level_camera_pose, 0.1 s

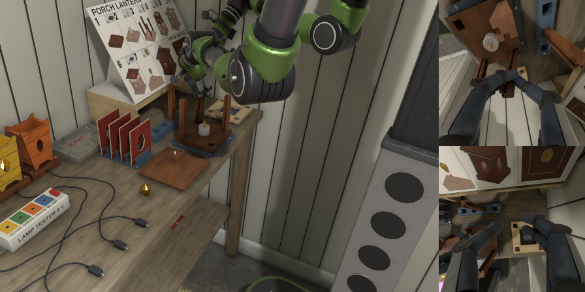R -13 438 1219, -38 91 18, 44 0 90, 32, tips 0 -25 145, 12 24 147, -12 24 147. L -34 512 1089, 19 92 33, -68 -12 72, 0, tips 0 9 143, 12 2 142, -12 -17 148. Base. Camera 668, 3 55 84, 100 -6 0
R497609555462591518544500590032t500500500i500500500m500500500 L491628522519592533432488572000t500500500i500500500m500500500 B500500500

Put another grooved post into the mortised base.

R497610555462591518544500590032 L490628525522594524432497573000t500491497m500519492
